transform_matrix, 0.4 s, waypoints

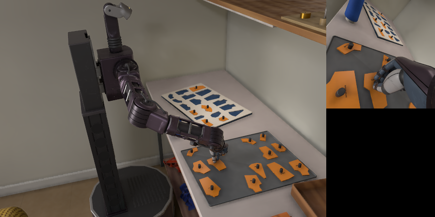R 327 -487 23, 0 0 -100, 63 77 0, 5, tips 13 29 105, 20 47 106, 5 47 106, -8 34 55, -18 33 50. Base. Camera -91 -1298 782, 22 84 -49, 95 -30 -8
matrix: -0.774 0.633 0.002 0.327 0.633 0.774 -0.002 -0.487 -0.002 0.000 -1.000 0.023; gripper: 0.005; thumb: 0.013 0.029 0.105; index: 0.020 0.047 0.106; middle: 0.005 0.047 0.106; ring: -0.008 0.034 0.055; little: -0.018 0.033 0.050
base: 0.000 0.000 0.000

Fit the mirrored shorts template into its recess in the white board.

matrix: -0.775 0.632 0.001 0.327 0.632 0.775 -0.002 -0.487 -0.002 -0.001 -1.000 0.031; gripper: 0.000; thumb: 0.013 0.037 0.102; index: 0.019 0.044 0.104; middle: 0.005 0.044 0.104; ring: -0.008 0.034 0.052; little: -0.017 0.033 0.048
